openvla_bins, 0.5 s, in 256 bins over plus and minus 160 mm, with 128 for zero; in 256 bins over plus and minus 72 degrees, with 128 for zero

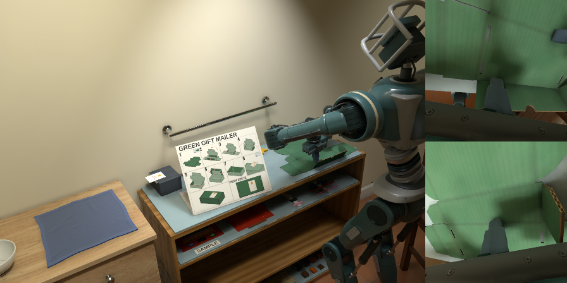R 546 43 1970, -23 93 29, 84 4 55, 0. L 507 91 1839, 24 81 54, 83 -46 31, 0. Base. Camera 1765, -7 -89 -46

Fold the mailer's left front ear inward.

128 128 128 128 128 128 0 85 129 126 127 127 129 0 128 128 128
